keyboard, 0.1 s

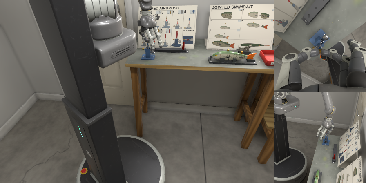R 35 533 1207, 2 100 -3, 56 -4 -83, 3, tips 0 -15 158, 30 95 176, 0 11 160, -30 95 176. Base. Camera 1471, -4 62 79, 100 7 0

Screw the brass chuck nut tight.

> a1 e11 x3
